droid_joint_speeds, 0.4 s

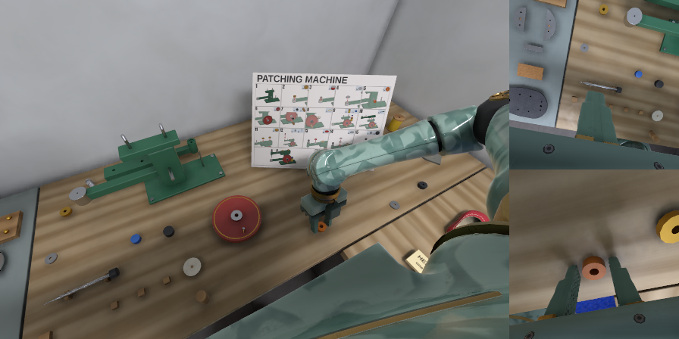R joints 70 65 -108 116 96 -80 77, 271 -315 17, -27 0 -96, 0 -100 0, 36. L joints 106 72 -88 120 126 -111 83, 428 338 321, 20 -1 -98, 0 -100 1, 0. Torso joints 373. Base. Head -26 52. Camera 121 -33 603, 55 -27 -79, -44 -90 0

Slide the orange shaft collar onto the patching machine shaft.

[0.03, 0.00, 0.01, 0.02, 0.04, -0.03, 0.02, 1.00, 0.00, 0.00, 0.00, 0.00, 0.00, 0.00, 0.00, 1.00, 0.000, 0.000, 0.000, 0.000, 0.00, 0.00]
